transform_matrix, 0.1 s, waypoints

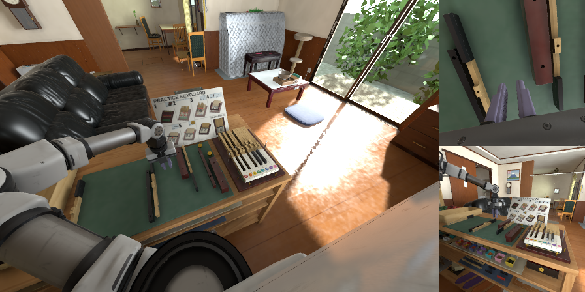R 707 47 109, 0 0 -100, 2 -100 0, 16. Base. Camera 245 -29 660, 65 -25 -72, -37 -93 0
matrix: 1.000 0.019 0.003 0.707 0.019 -1.000 0.001 0.047 0.003 -0.001 -1.000 0.109; gripper: 0.016
base: 0.000 0.000 0.000

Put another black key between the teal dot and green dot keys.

matrix: 1.000 0.003 0.005 0.700 0.003 -1.000 -0.001 0.145 0.005 0.001 -1.000 0.108
